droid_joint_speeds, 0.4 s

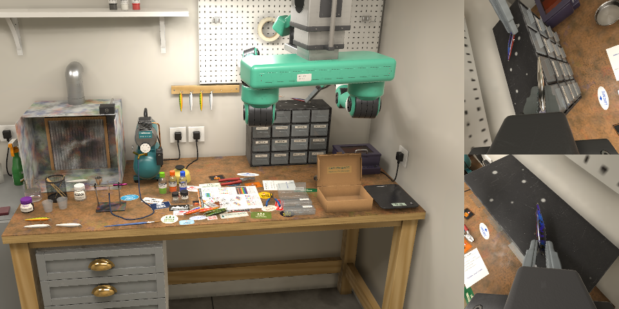R joints 17 72 49 -149 96 137, 615 -259 336, 50 38 -78, 59 -80 -1, 13. L joints -14 81 45 -155 97 83, 576 -46 390, 31 -50 -80, -78 35 -52, 10. Torso joints 555. Base. Camera -1528 715 985, 89 -24 -38, -26 -97 1

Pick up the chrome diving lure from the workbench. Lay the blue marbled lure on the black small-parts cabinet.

[-0.01, 0.04, -0.27, -0.02, -0.23, -0.07, 1.00, 0.00, 0.00, 0.00, 0.00, 0.00, 0.00, 1.00, 0.000, 0.000, 0.000, 0.000]
